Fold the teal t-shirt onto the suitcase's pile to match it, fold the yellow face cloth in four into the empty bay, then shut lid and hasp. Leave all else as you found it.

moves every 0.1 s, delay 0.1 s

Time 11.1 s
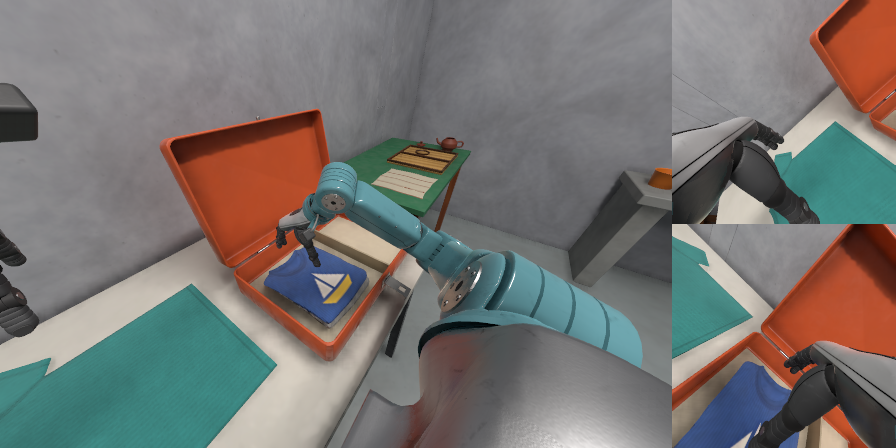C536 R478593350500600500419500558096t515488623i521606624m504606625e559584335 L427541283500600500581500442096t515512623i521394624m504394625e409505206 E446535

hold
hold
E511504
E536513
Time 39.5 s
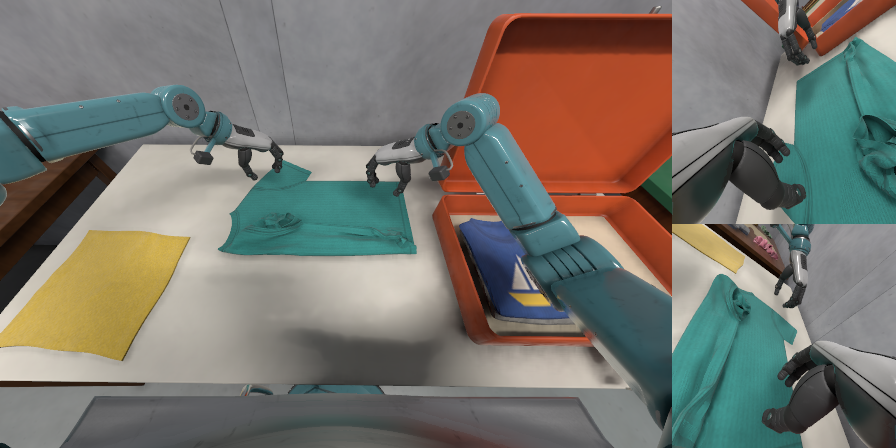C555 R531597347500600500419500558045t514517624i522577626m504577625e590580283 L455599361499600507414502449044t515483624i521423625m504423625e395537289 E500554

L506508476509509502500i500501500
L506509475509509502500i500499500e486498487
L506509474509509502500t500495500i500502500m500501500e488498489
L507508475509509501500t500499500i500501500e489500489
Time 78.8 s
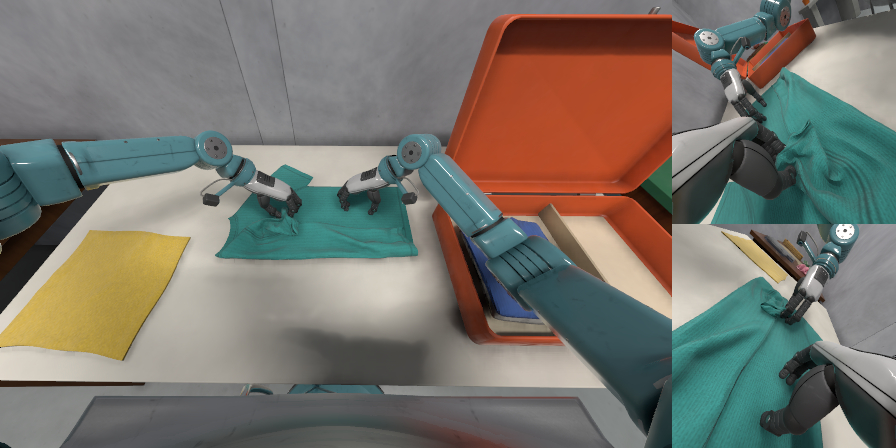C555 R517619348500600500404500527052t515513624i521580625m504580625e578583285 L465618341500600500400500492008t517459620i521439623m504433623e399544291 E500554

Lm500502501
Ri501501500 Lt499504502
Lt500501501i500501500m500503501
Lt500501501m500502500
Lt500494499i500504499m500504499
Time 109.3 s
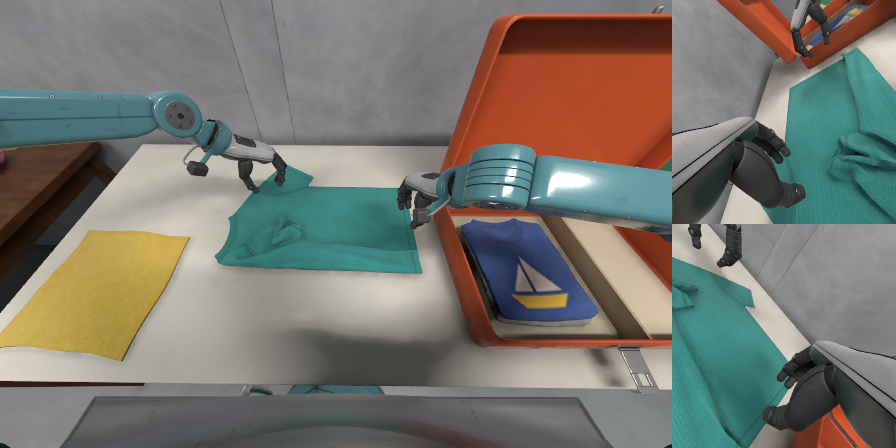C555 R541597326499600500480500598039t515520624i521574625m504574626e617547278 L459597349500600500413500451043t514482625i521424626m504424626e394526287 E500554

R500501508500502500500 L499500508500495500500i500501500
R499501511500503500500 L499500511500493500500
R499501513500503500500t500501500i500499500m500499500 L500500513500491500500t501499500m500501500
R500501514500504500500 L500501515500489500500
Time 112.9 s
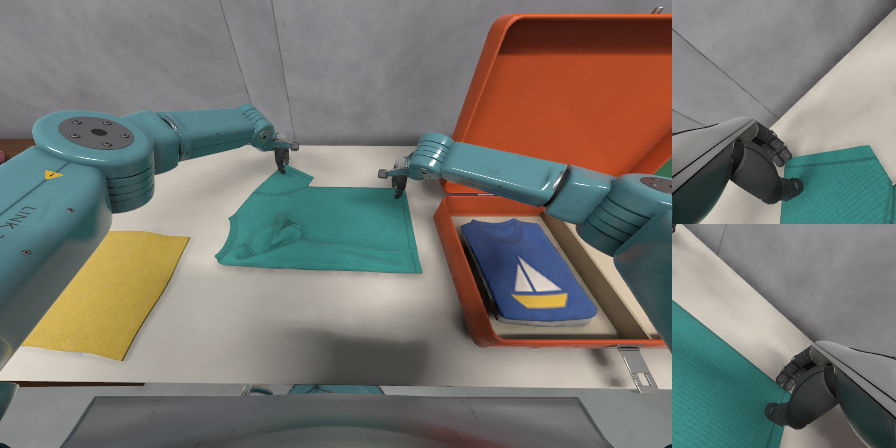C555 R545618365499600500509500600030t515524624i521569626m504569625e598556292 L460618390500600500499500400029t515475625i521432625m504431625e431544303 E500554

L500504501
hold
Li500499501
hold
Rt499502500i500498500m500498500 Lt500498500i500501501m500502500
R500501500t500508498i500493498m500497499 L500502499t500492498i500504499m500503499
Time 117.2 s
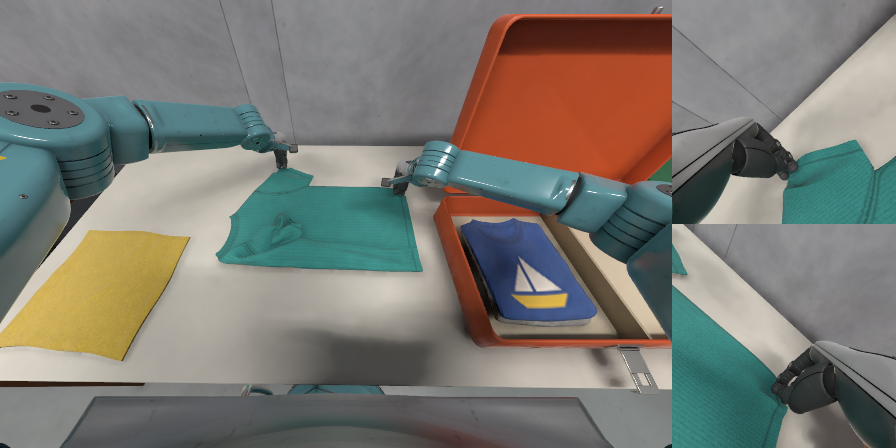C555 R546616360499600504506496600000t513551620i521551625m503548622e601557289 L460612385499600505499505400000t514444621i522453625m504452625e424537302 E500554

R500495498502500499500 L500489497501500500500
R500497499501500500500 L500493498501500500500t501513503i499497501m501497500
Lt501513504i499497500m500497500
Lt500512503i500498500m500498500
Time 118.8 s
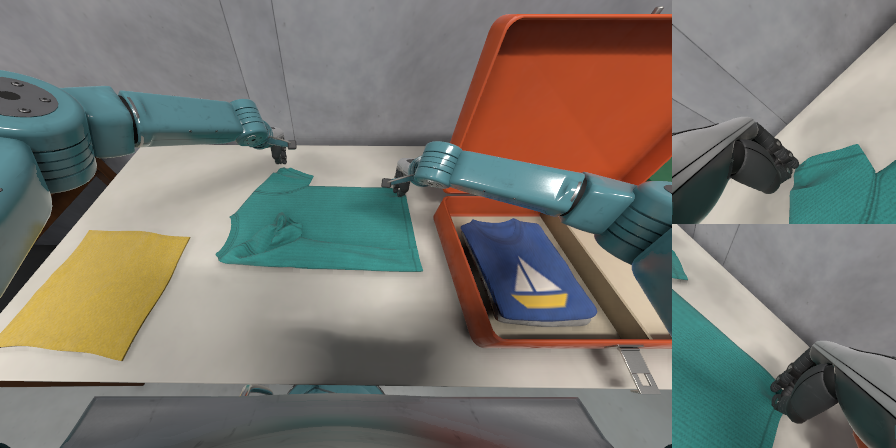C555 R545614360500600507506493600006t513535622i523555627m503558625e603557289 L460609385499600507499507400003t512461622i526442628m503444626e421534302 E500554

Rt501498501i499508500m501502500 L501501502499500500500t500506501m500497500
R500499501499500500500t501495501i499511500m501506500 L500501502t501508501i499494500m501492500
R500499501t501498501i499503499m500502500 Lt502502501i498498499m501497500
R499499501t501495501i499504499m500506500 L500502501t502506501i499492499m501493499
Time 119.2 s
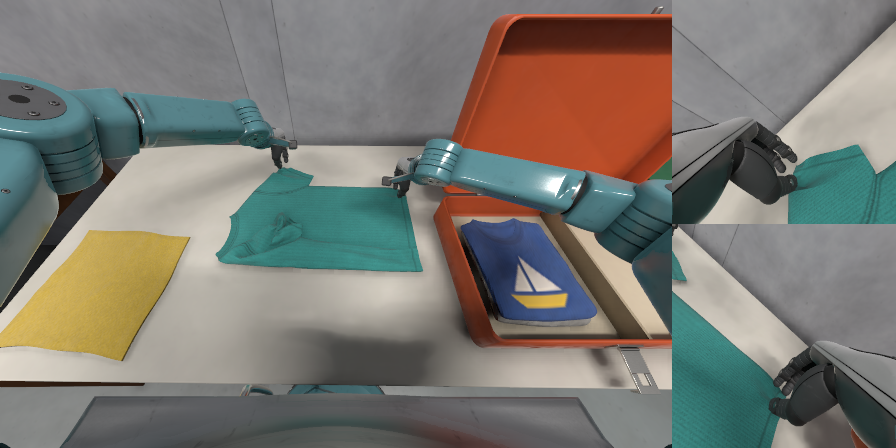C555 R545613360500600506506494600018t514531624i522565627m504563625e602556289 L460610385499600506499506400017t512469623i525437628m503438626e422535302 E500554

R499499501500501500500t501498501i499499498m500502500 Lt501501501i498499499m500499500
Rt501495500i500504499m500505500 L500502501t501506501i498495499m500494500
R500499501t501499500i500501500m500501500 L500502502t501502501i498499499m500498500
R500498501t500494500i500506500m500506500 Lt501506500i499494499m500494499
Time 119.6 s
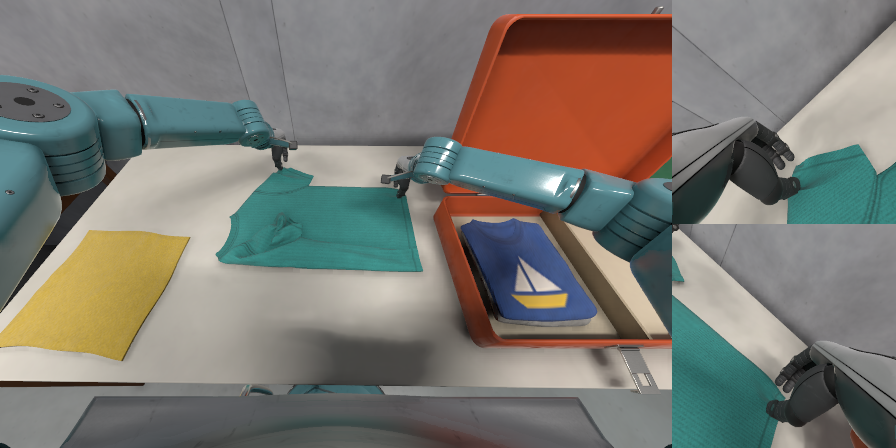C555 R545613361500600506507494600024t515527624i521566625m504567625e602556289 L460610386499600506499506400025t513473624i523433627m503434626e422535302 E500554

Rt500498500i500502500m500502500 L501501501t501501500i499499499m500499499
R499499500499500500500t500494500i500506500m500506500 L500502501499500500500t501505500i499494499m501494500
R499499501t500498500i500502500m500501500 L500502501t501502501i499498500m501498501
Rt500494500i500506500m500506500 L500501501t501506500i499494500m500494500
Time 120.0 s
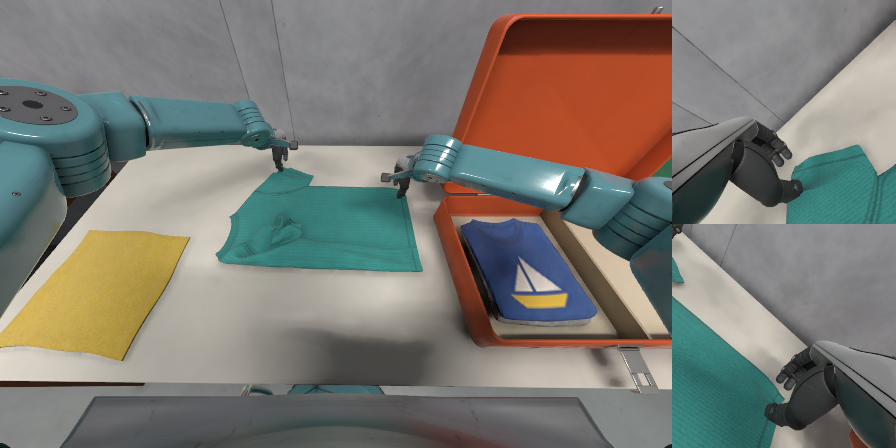C555 R545612361500600505507495600034t515523624i521571625m504572625e602556289 L460611386499600505499505400033t515477624i522429625m504429625e423536302 E500554

R500499501 L501501501
R500499500 Lt500504500
hold
hold
hold
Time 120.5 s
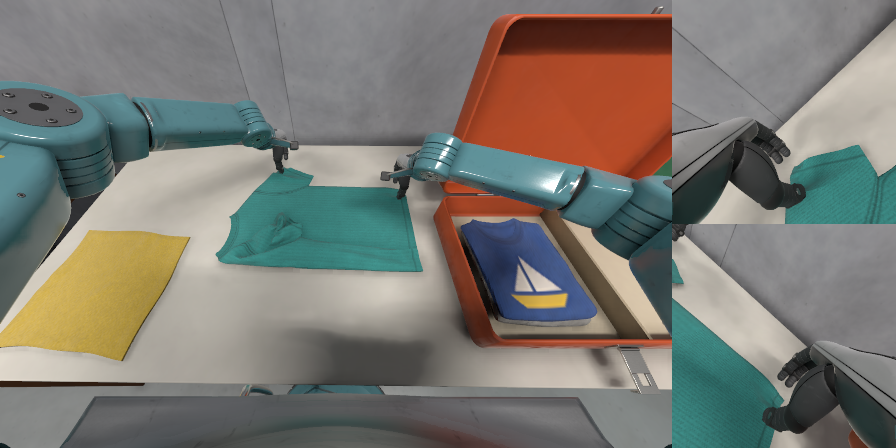C555 R545612361500600505507495600043t515518624i521576625m504576625e601556290 L461611386499600505499505400044t515483624i521424625m504424625e424537303 E500554

R500502500500501500500i500499500m500499500 L500502500
R500504501t500501500 L499505500t500499500
R499506501t501506500i500497500m500498500 L500507499
R499508500499501500500t500502500m500498500 L500508498499500500500
R500509500t500505499i500496499m500498499 L500509498
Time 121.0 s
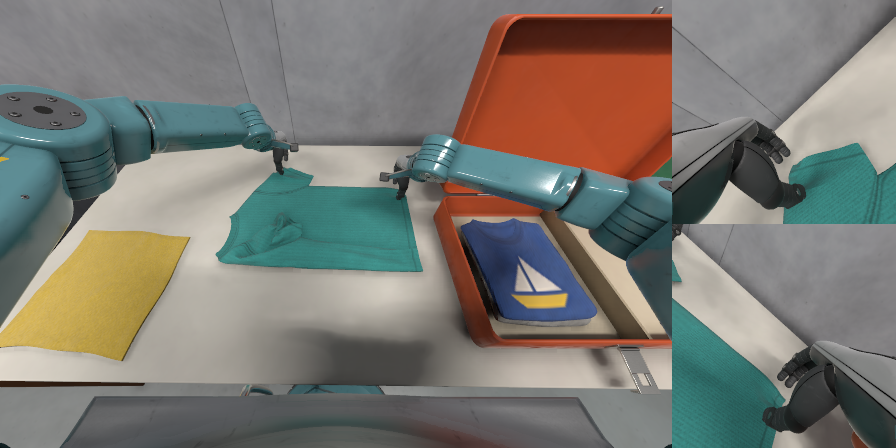C555 R545613361500600505508495600040t515519624i521575625m504575625e601556290 L460613386500600505499505400043t515482624i521424625m504424625e424538303 E500554

R500508501499501500500t501512498i500491499m500495499 L500510498
R499508501500501500500t500501500i500499500m500499500e497500502 L500509498
R499508501500501500500t500505500i500496500m500497500 L500508499t500499500i500501500
R499506501500501500500t499495502i500503501m500500501 L500507499499500500500
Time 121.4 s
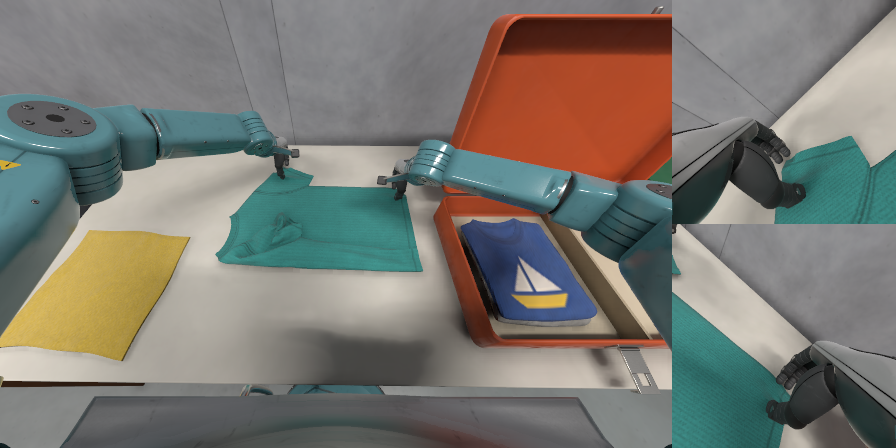C555 R545618362500600504510496599028t516527623i521569625m504572625e599557290 L460617385499600504499504400043t515482624i521424625m504424625e425541303 E500554

R500505500t500496501 L500506499
hold
Rt500495500i500501500 L500503500
L500503500t500501500
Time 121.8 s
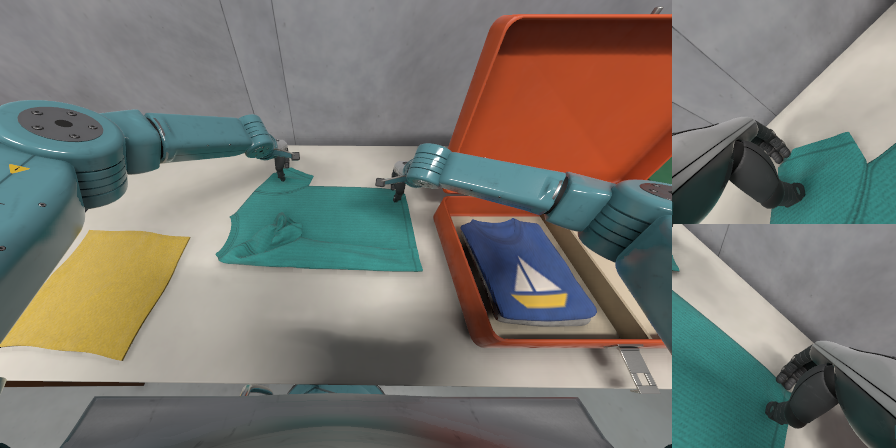C555 R544619362500600504511496599031t515525624i521571626m504571626e599558291 L460619385500600503499503400041t515481624i521425625m504424625e425541303 E500554

R500503499t500495501
Rt500498501i500499500m500499500 Lt500499500i500501500m500502500
Rt500504499i500496499m500498499 Lt501493499i500505499
Rt501510498i500492498m500496499 L500503499t502483497i500511498m500505499
R500503499t502517496i499488497m500493498 Lt503471492i500519495m501509497
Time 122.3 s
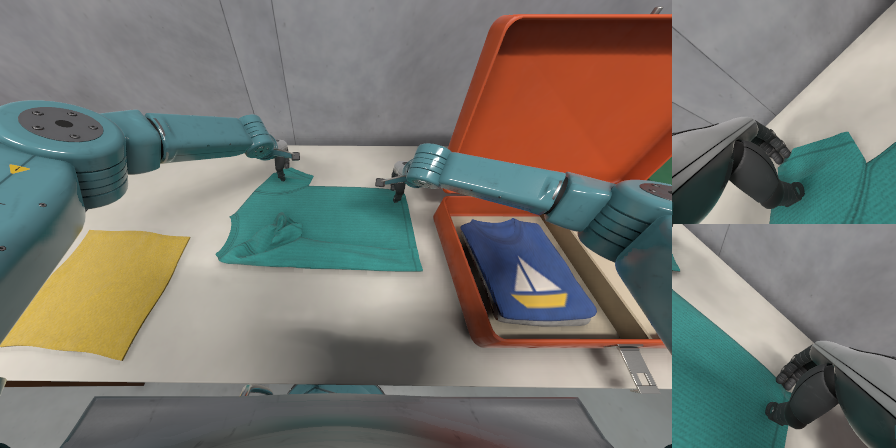C555 R544619362500600504511496599028t515526624i521568625m504570625e599558291 L461619385500600503499503400036t515478624i521428625m504426625e425541303 E500554

R501502499500501500500t502521494i499486496m500492498 L499502499t504465487i499523493m501513496
R501502499t502521492i499486495m500491497 Lt502478491i499515495
Rt501512496i500492498m500494499 L500499499t501492498i500507499m500505500
R500500499t501506498i500495499m500497500 L500500499t500499501i500505500m500501502
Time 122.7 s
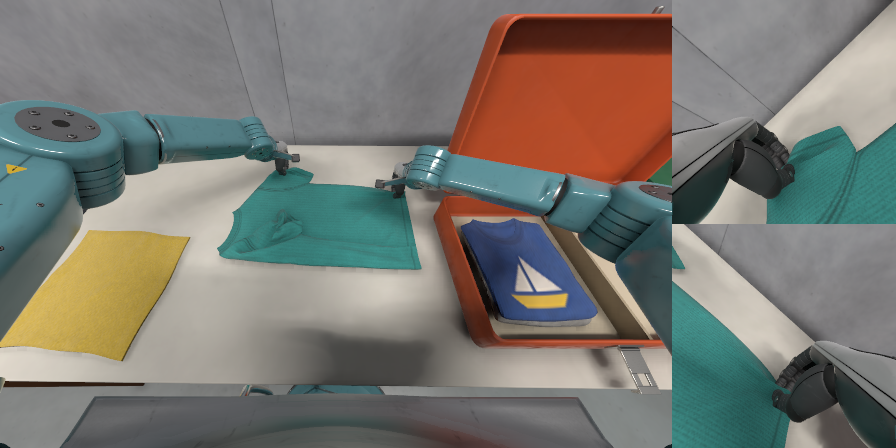C555 R544619361500600504511496599001t516542620i520558623m504560622e599558290 L460619384500600503499503400001t516456619i520441622m505439621e424541303 E500554

Rt500503500i500496500m500500501 L500501499t500501501i500503500m500499502
R500500499t500500501i500497500 L500500499t500504502i500501500m500498502
Rt500499501m500500501 L500500498t499509503i501497501
R499501499t500497501i500499500m500500501 Lt499513504i501494502m499497502
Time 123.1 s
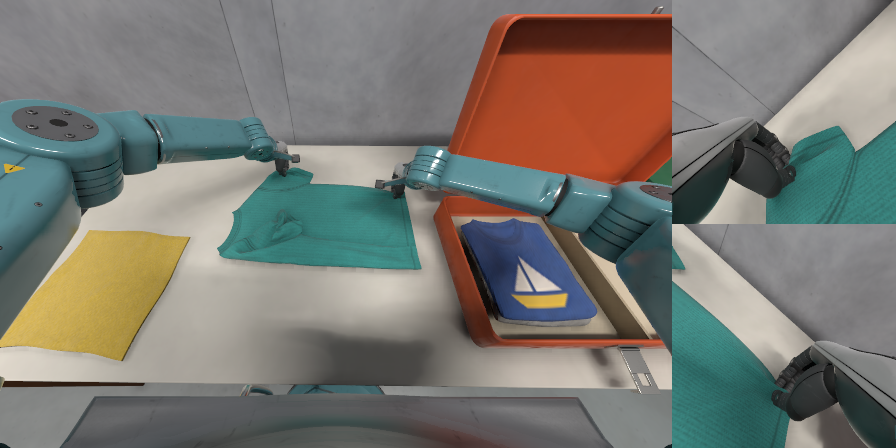C555 R544619361500600504511496599002t516542621i521558624m504560623e599558290 L460619384499600503499503400004t516459621i520442623m505438624e424541302 E500554

Rt499494502i500502501m500501501 L500501499t499510503i501496502m499500501
R500501498t499492502i500504501m500501501 L500501498t499508503i500498501
Rt499494502i500502501m500500501 L500502498500500500500t500503501i500501500m500502500e500497500
R500502499t500501500i500499500m500499500 L500503498t500497499i500503499
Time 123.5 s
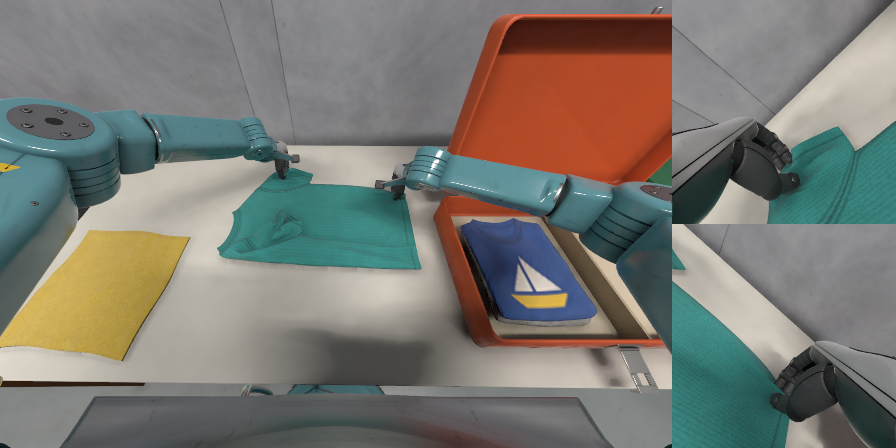C555 R544619360500600504511496599009t516537623i521560625m504561625e599558290 L460619383500600504499504400015t515468624i521437625m504437625e423540302 E500554

Rt501511497i500492498m500496499 L500503498t501487496i499509497m501504498
R499502499t502522491i499485494m501493496 Lt503477491i499515494m501508496
R500502499t504529485i499480490m501489495 L500502499t504469485i499520491m501511495
R500502499 Lt505470483i499520490m500510495
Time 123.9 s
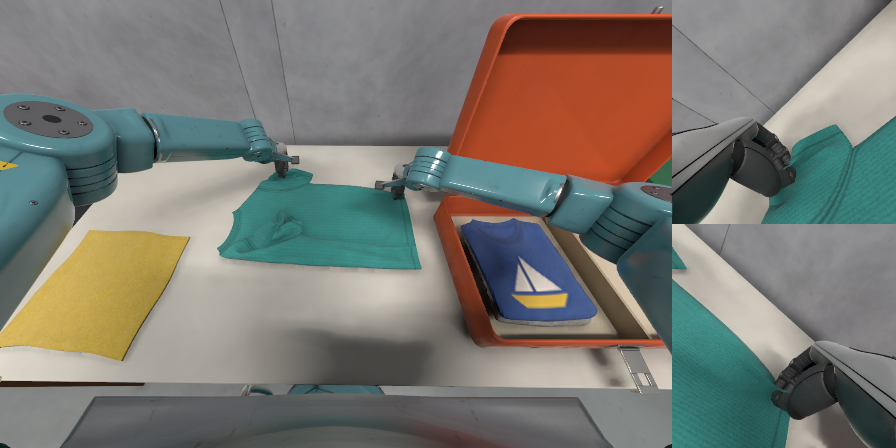C555 R544619360500600504511496599000t516542622i520557624m504558623e599558290 L460619383499600503499503400000t516458621i521444623m505442623e423540302 E500554

R500502499t504529484i499479490m500491496 L500501498t505470483i498521490m500508497
Rt504532481i498477488m500490495 Lt504470483i497522490m500508497
R500502499i498476488m500489495 L500501499t505469482i497523489m500508497
R499502498t504532481 L500501499i497525488m500509496
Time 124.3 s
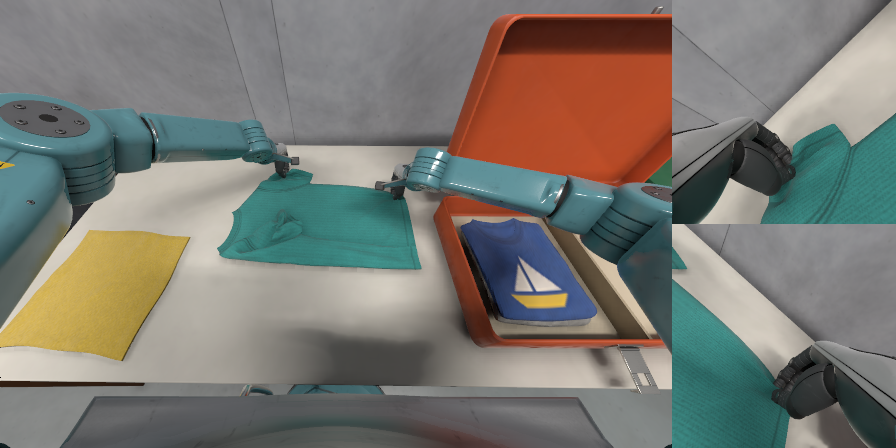C555 R544619360500600504511496599000t516543621i522557624m504554622e600558290 L460619382500600504499504400000t516457621i522443624m504445623e423539302 E500554

Rt504532481i498475488m501491496 Lt505468481m501510496
R500502499500500500500t505533481i498474487 L500502499500500500500
Rm501491496 Lt505467481i497526487
Rt505533480m501490495 L500502499500500500500m500510495
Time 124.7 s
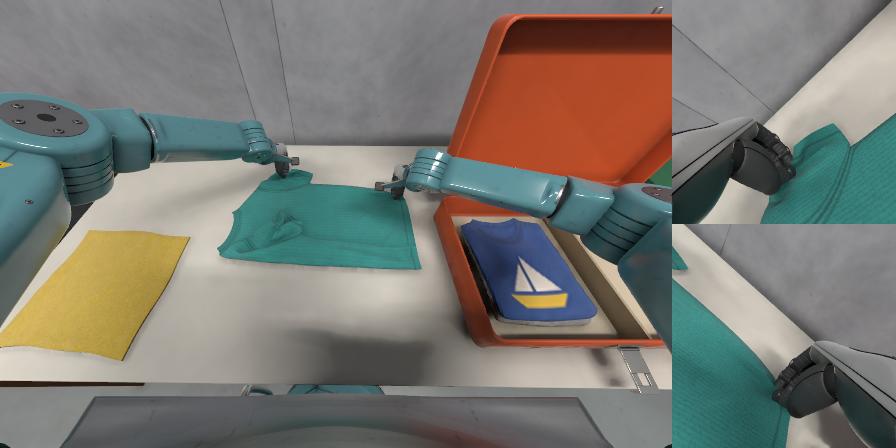C555 R544619360500600505512496599000t516544622i521557625m504554623e600558290 L460619382500600504499504400000t516457622i522443624m505446623e422539302 E500554

Ri497473486
Rm500490495 Lt505466480m500511495
Li497527486
hold
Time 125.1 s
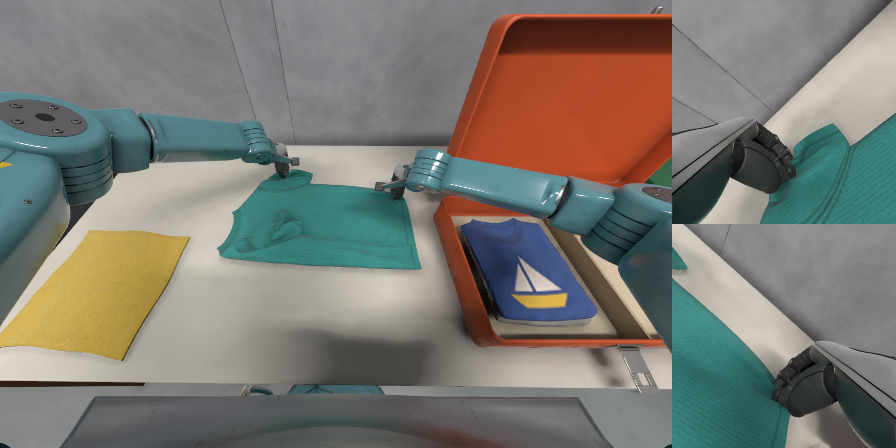C555 R544619360500600505512495599000t517544622i522557625m504553623e600559290 L460619382500600504499504400000t516457622i522443625m505446623e422539302 E500554

Rt504534480
hold
Lt505465479
Rt504534479i497472486m501491496
hold
Lm500511494
Ri498471485
Li497528486
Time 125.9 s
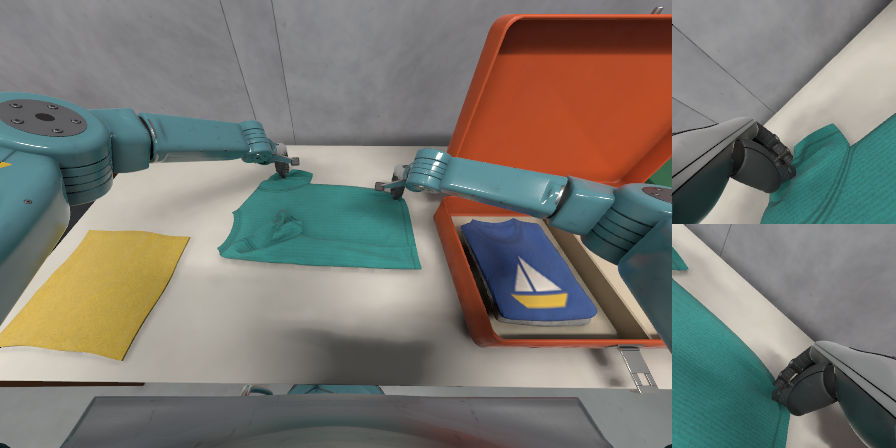C555 R544619359500600505511495599000t516544622i521557625m503551623e600559290 L460619382500600504499504400000t516457622i522443625m504446624e422539302 E500554

Ri498471485
hold
Lm501511495
Rm502491495
R500502500500500500500 L499500499500500500500t506464478i497528485
R500501499 L499497498501500500500
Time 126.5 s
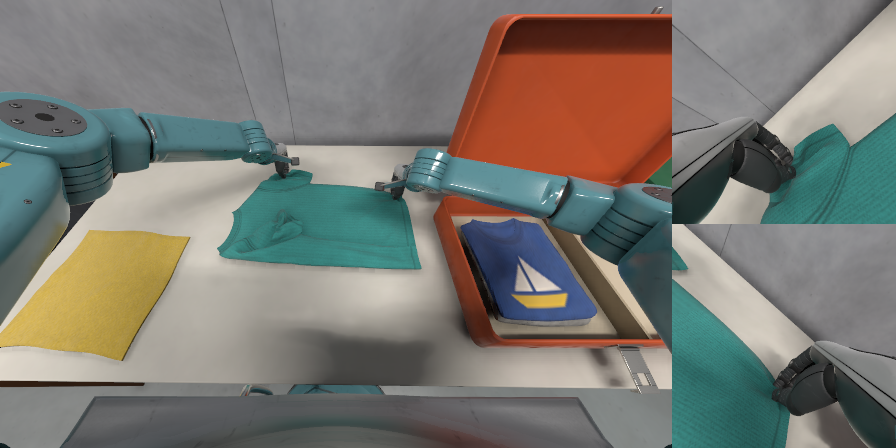C555 R544619360500600505511495599000t516544622i521557625m504551623e600558290 L461619382500600504499504400000t515457622i522444625m502448623e422539302 E500554

R500500498501499500500 L499493497502500500500
R500499498502499500500 L500490496502500500500m503510495
R501498498 L501487495502500500500
R501497498502500500500 L500486495502500500500
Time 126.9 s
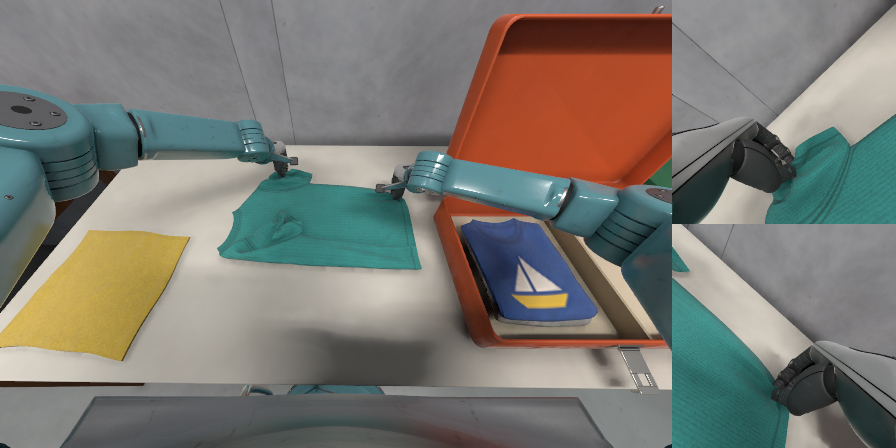C555 R544618359500600507510493599000t517544622i522557626m505552623e601559289 L460616380500600507499507400000t516457623i522444625m504448624e420537301 E500554

R500496498502499500500 L500486493502500500500m500511494
R500496498502499500500 L500485491503500500500
R500495497503499500500 L500484489503500500500
R500495496503499500500 L500484488503500500500
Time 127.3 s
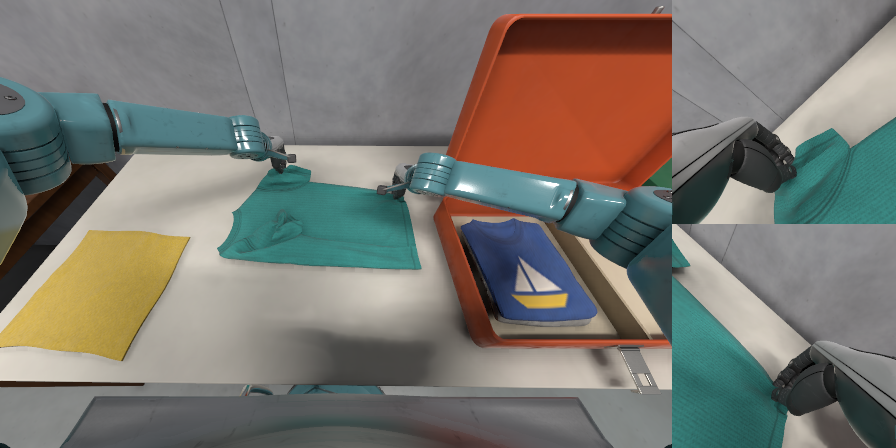C555 R544617358500600510509490599000t517544622i522557626m505552623e602558288 L460609377500599511499511401000t516457623i523444625m505448624e415533300 E500554

R500496495503499500500 L500483486503500500500
R500496495503499499500 L499484485503500500500
R500495495503499499500 L499484483504500500500
R500495495503499500500 L500485481504500500500
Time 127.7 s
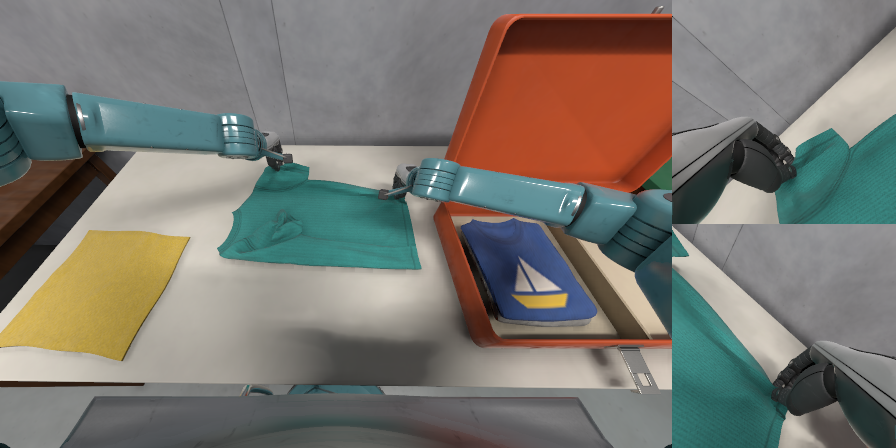C555 R544615356500599514508486599000t517544622i522557626m505552623e604558287 L460602371500599516499516401000t516457623i522444625m505448624e409529297 E500554

R500496494503499500500 L500486480503500500500
R500496493503499500500 L500488479503500500500
R500496493503499500500 L500489478504500500500e488493492
R500496493503499500500 L500492477504500500500
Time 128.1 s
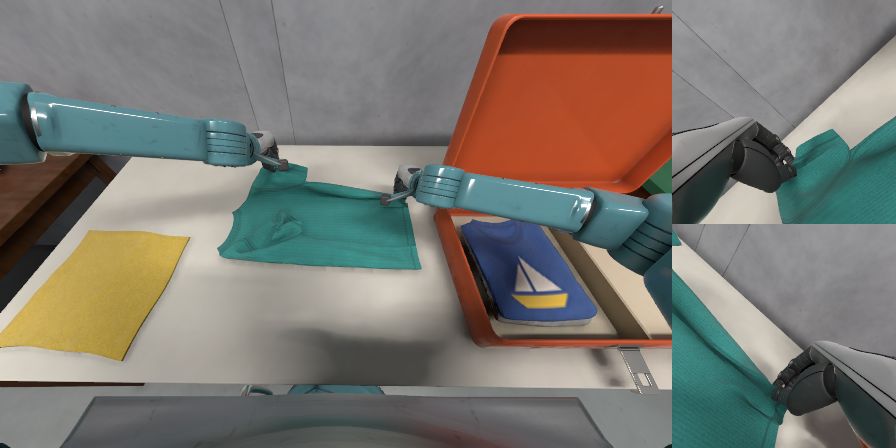C555 R544613354500598519506481598000t517544622i522557626m505552623e606558285 L460596363500598522500522402000t516457623i522444625m505448624e403526293 E500554

R500497493503499500500 L500494477504500500500
R500498493503499500500 L499495477504500500500
R500499493503499500500 L500498477504500500500
R500499493503499500500e503498497 L500500478503500500500e493501495
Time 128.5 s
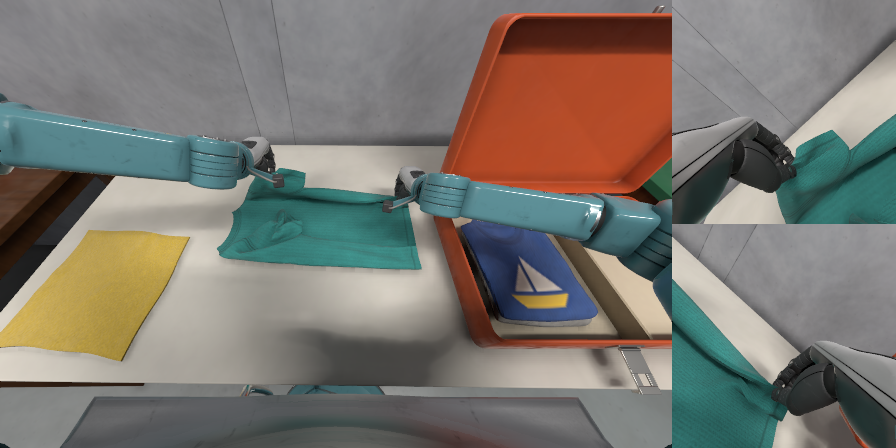C555 R544611351500597523505477597000t517544622i522557626m505552623e608559283 L460593353500596529500529404000t516457623i522444625m505448624e398525290 E500554

R500499494503499499500 L500503479503500500500e494502496
R500499494503499500500 L499504480504500500500e495505497
R500501494503499500500 L499507481504500500500
R500501495503499500500 L500508483503500500500
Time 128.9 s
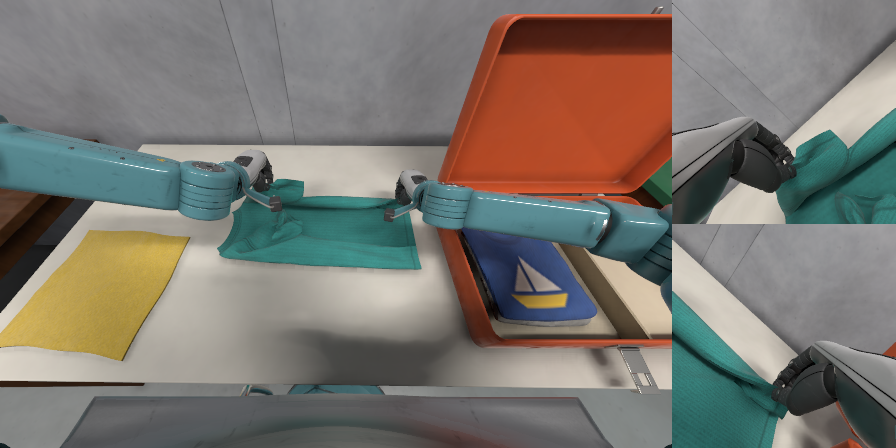C555 R544611348500596528504472596000t517544622i522557626m505552623e610559282 L460594344500594534500534406000t516457622i522444625m505448624e395527288 E500554

R500501495503500500500 L500509485503500501500
R501502495503500500500 L500510486503500501500
R500502496503499499500 L500511488503500500500
R500502497 L500512490503500500500
